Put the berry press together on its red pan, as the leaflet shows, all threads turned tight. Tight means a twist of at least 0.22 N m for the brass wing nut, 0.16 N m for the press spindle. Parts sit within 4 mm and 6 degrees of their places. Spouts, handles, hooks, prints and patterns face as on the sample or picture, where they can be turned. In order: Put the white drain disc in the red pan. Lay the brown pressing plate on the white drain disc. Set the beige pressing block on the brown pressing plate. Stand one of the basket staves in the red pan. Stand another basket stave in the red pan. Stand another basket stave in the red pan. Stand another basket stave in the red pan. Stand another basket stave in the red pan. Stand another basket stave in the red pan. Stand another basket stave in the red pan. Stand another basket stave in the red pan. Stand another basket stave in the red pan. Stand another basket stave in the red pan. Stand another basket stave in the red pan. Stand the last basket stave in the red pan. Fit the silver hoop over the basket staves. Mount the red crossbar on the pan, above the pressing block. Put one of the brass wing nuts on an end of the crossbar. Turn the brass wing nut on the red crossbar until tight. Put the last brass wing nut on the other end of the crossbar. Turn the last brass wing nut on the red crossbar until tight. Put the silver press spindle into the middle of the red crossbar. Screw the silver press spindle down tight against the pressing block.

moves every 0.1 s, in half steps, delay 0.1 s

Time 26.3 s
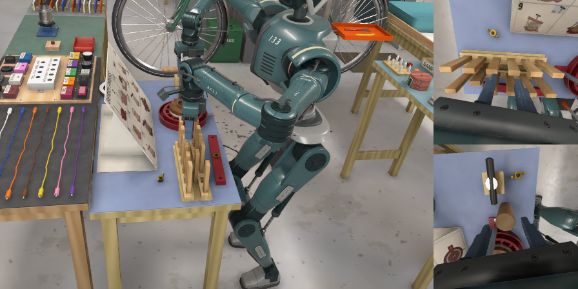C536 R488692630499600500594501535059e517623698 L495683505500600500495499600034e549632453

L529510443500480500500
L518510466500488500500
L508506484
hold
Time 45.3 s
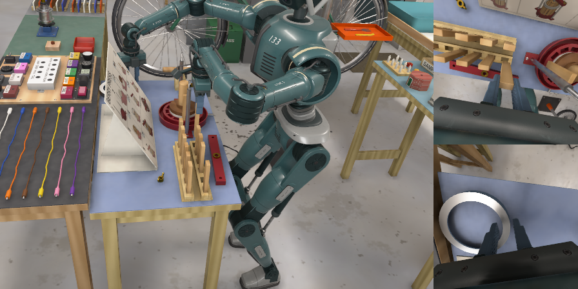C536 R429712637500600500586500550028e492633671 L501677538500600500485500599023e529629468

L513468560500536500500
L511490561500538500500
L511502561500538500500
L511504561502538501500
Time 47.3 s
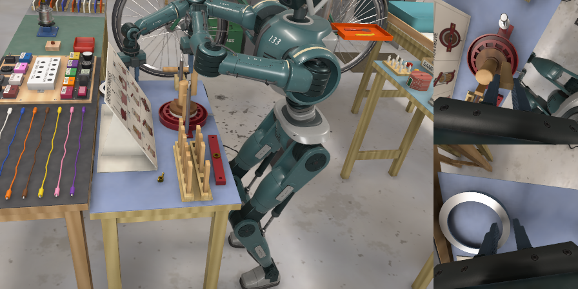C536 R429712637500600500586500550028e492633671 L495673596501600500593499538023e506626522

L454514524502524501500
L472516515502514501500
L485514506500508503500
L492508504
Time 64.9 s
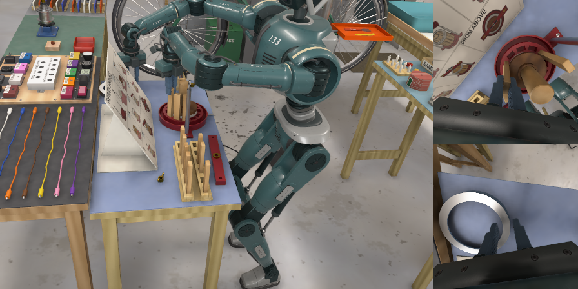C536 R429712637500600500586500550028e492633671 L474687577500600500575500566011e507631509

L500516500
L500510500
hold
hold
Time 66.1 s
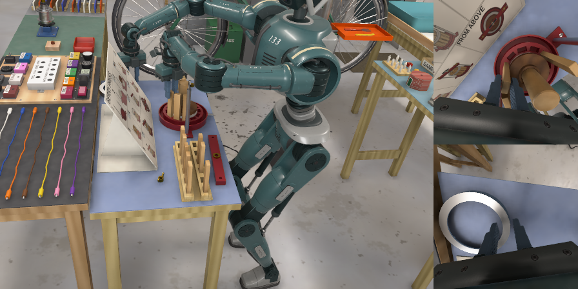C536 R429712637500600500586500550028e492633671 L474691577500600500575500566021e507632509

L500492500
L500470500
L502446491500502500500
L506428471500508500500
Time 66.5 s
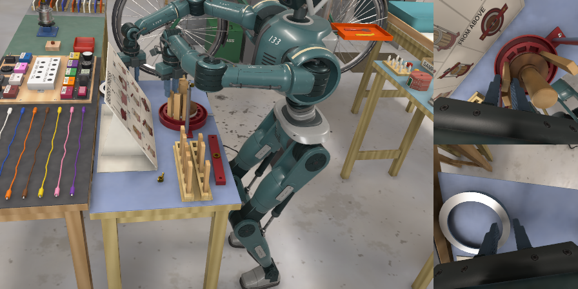C536 R429712637500600500586500550028e492633671 L474690577500600500575500566021e507631509

L513432446500516500500
L522460417500524500500
L526492397498528499500e535494402
L528512388498530499500
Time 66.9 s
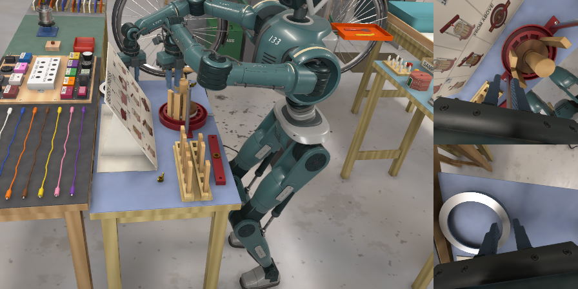C536 R429712637500600500586500550028e492633671 L477676566500600500582500557021e510626499

L529518389498530499500
L531520388500530500500
L528520391500530500500
L526520397498528499500e562508424
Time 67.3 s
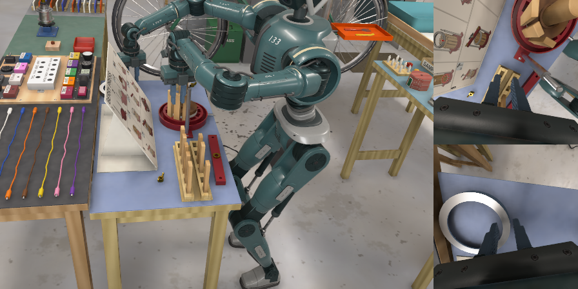C536 R429712637500600500586500550028e492633671 L483679543500600500592500538021e520628478

L523522413498524499500
L518522434498518499500
L512520458498512499500
hold
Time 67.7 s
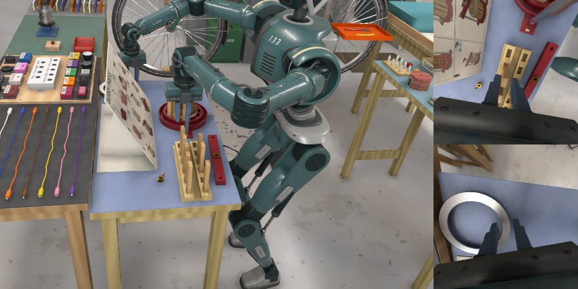C536 R430712637500600500586500550028e492633671 L489684525500600500598500522021e532631464

hold
L500500500500500500500
L500500500
L500508500
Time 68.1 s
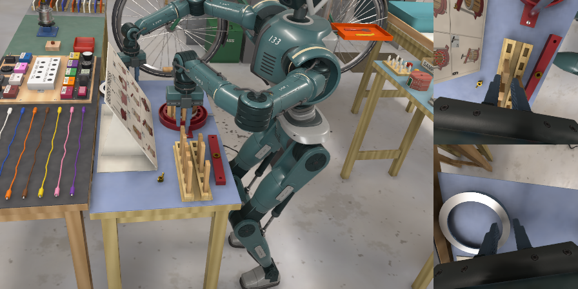C536 R429712637500600500586500550028e492633671 L489685522500600500598500519021e534631463

L499524502
L500538500
L500538500
L500530500
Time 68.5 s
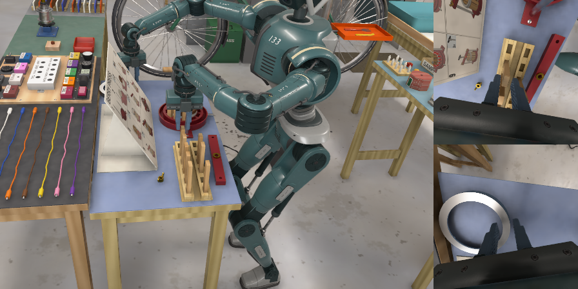C536 R429712637500600500586500550028e492633671 L489689522500600500598500519021e534633463

hold
hold
L500500500500500500479
L500500500
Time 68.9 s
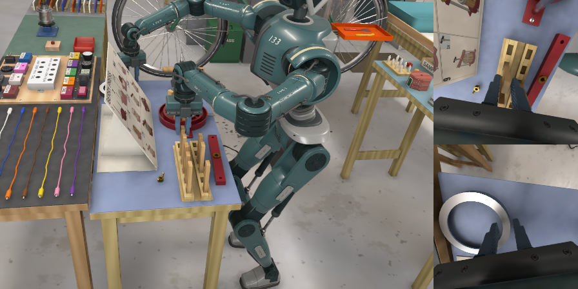C536 R429712637500600500586500550028e492633671 L489693522500600500598500519021e534635463

hold
hold
hold
hold
L500478500
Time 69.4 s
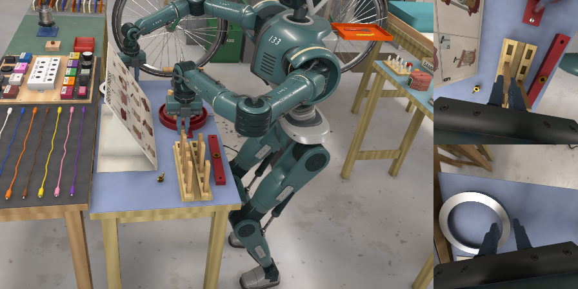C536 R429712637500600500586500550028e492633671 L489693522500600500598500519011e534635463

L500454500
L500428500
L499414502e500456503
L498404509
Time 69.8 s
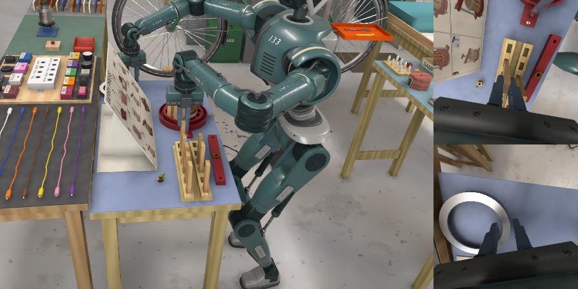C536 R429712637500600500586500550028e492633671 L489682522500600500598500519011e534632463

L494404523
L486422551
L477446577
L473462595
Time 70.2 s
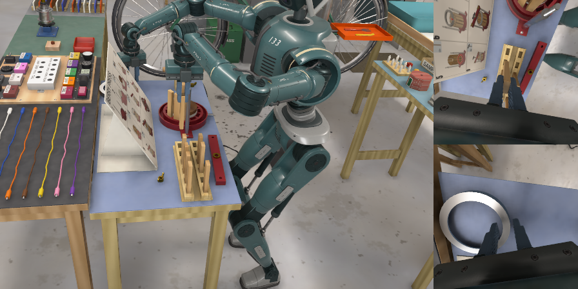C536 R429712637500600500586500550028e492633671 L487664530500600500598500519011e530623468

L472466599e445470579
L472468599e451472581
L471468598e457474586
L471470598e463476592
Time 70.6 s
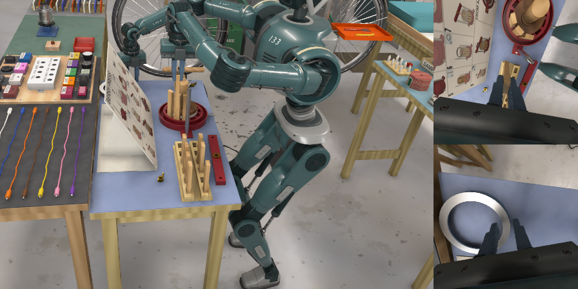C536 R430712637500600500586500550028e492633671 L481657550501600500598499519011e518617484

L471468598
L474468598
L475472596
L474492590
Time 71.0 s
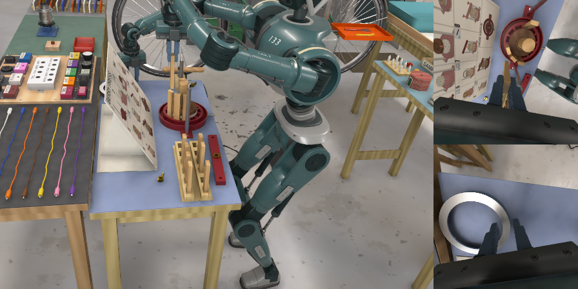C536 R429712637500600500586500550028e492633671 L475650571501600500598499519011e511612505

L477522577
L485562547e490524541
L494590516e490538500
L500598500e490546484
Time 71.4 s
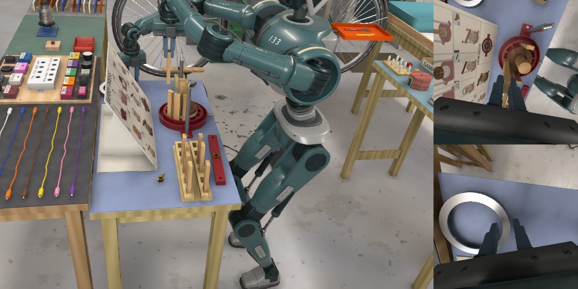C536 R429712637500600500586500550028e492633671 L471658584500600499598500519011e509613521

L500588497e493544484
L500566500
L500544500
L501526498
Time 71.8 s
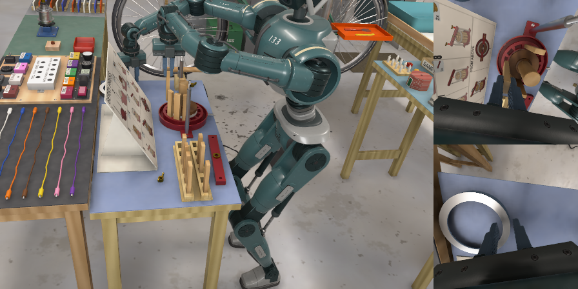C536 R429712637500600500586500550028e492633671 L471674584500600500598500519011e507622519

L498514499
hold
hold
hold
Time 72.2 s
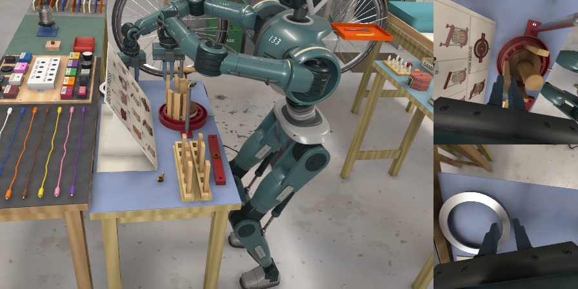C536 R429712637500600500586500550028e492633671 L471677584500600500598500519011e506624518

L503512500
L503524500
L500534500
L500536500
L500534500
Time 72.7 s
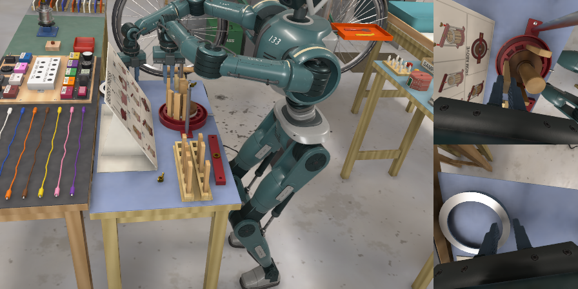C536 R429712637500600500586500550028e492633671 L471681584500600500598500519011e506627518

L500528500
L500524500
L500524500
L500522500
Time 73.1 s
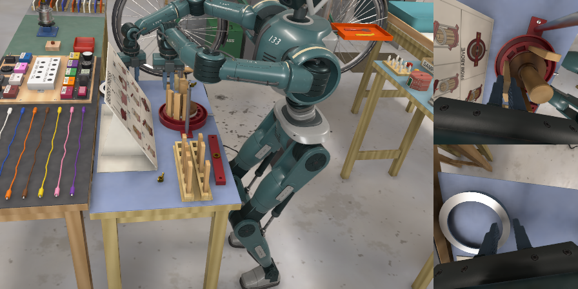C536 R429712637500600500586500550028e492633671 L471688584500600500598500519011e506630518

L500516500
hold
L500502500
L500502500
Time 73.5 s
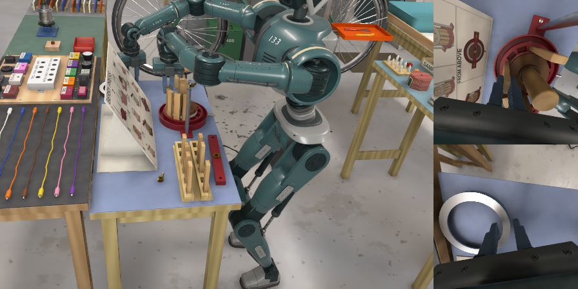C536 R429712637500600500586500550028e492633671 L471691584500600500598500519011e506632518

hold
L500502500500500500510
hold
hold
hold
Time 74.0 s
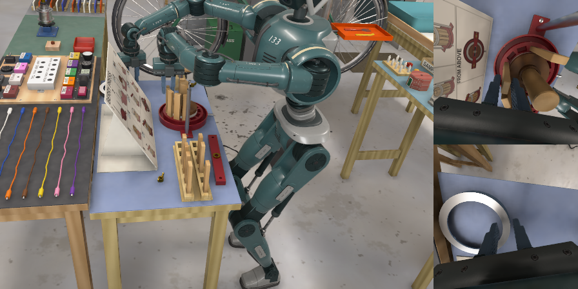C536 R429712637500600500586500550028e492633671 L471691584500600500598500519021e506632518

L500496500
L501476498e502482494
L501454493e503470490
L503434474e507462470
L508430450e510462451
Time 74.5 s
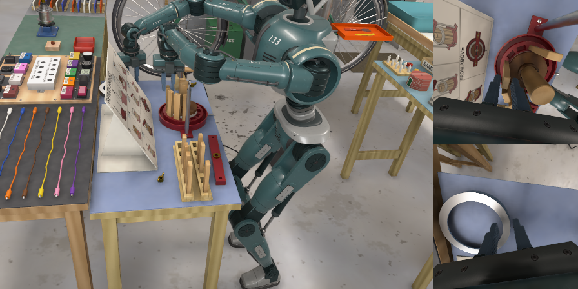C536 R429712637500600500586500550028e492633671 L471687583500600500598500519021e506629517

L511446421e517474420
L515474401e523488403
L518496390e529496399
L522508391
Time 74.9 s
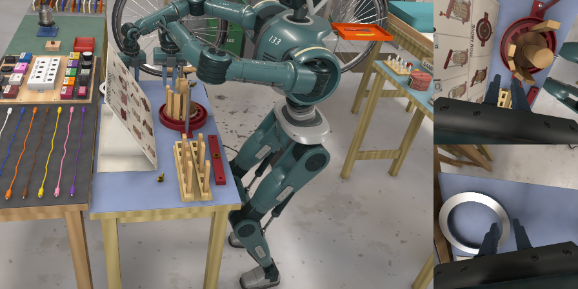C536 R429712637500600500586500550028e492633671 L474676568500600500598500519021e509623503

L530512392
L538514394
L547516399
L555516402e568508408
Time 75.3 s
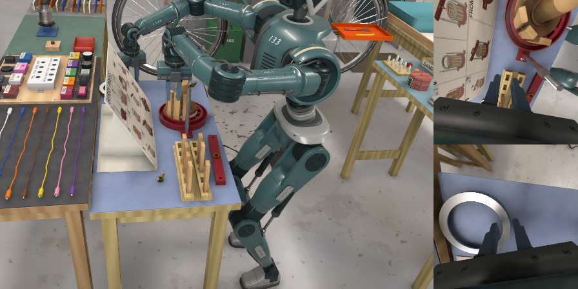C536 R429712637500600500586500550028e492633671 L480678546500600500598500519021e518625482

L562514409e574502416
L567512413
L568516418
L561516429
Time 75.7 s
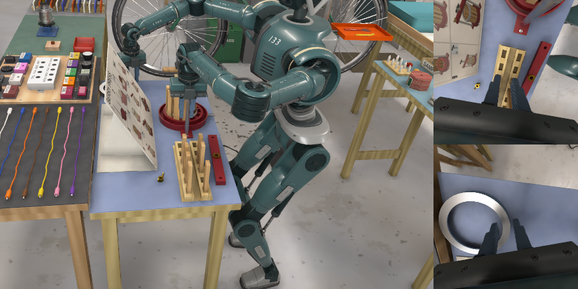C536 R430712637500600500586500550028e492633671 L493681526500600500598500519021e534627463

L549518444
L532516461
L515510482
L505504494
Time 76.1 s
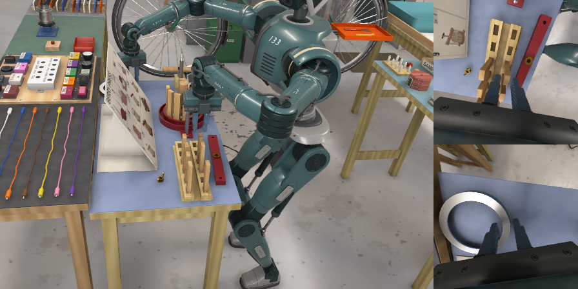C536 R429712637500600500586500550028e492633671 L503684514500600500598500519021e548630454

hold
hold
L500520500
L500538500
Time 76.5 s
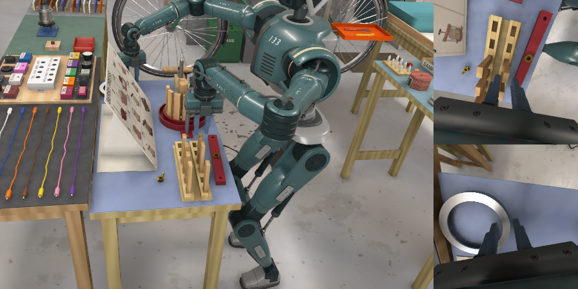C536 R429712637500600500586500550028e492633671 L504685513500600500598500519021e549630453

L500542500
L499534502
L499518502
hold
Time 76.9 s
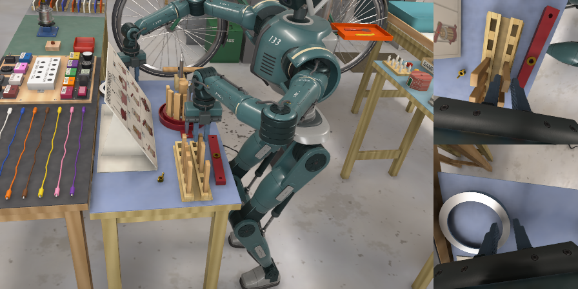C536 R429712637500600500586500550028e492633671 L504693513500600500598500519021e548633454

L500500500
L500500500502500501479
hold
hold
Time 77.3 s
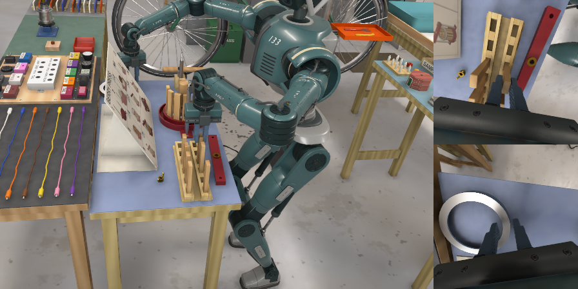C536 R429712637500600500586500550028e492633671 L504693513500600500598500519012e548634453

hold
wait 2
L500476500
L500450500e502472501
L500422500
